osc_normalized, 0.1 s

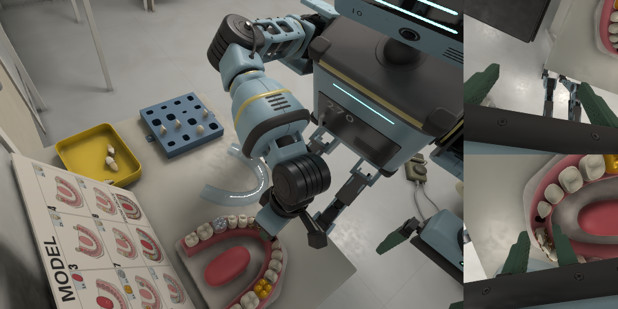R 509 51 70, 0 0 -100, 100 3 0, 32. L 462 273 224, 0 0 -100, 0 -100 0, 110. Base. Camera 788 126 644, -48 -38 -79, -73 67 12

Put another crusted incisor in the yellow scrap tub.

[0.004, 0.000, -0.016, 0.000, 0.000, 0.000, 0.42, 0.000, 0.000, 0.000, 0.000, 0.000, 0.000, -1.00, 0.000, 0.000, 0.000]
